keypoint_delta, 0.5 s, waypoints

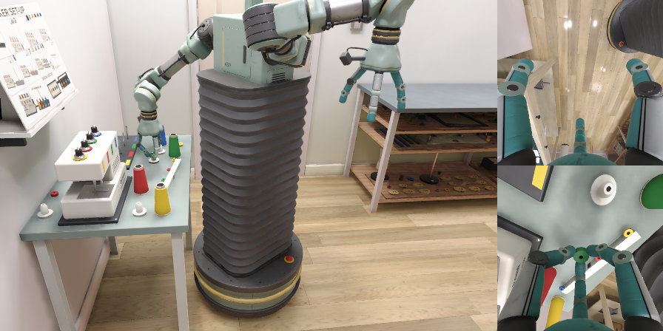R -362 614 1262, -2 100 0, 99 2 13, 20, tips 0 -16 146, 16 10 146, -15 9 146. L 311 259 836, 0 100 0, -67 0 74, 142, tips 0 82 147, 71 -41 147, -71 -41 147. Base. Camera 698, 2 46 89, 100 -3 0

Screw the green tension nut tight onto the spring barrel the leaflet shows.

R448343400508499500478500496t500509496i490494495m510493495 L500500500 B500500500
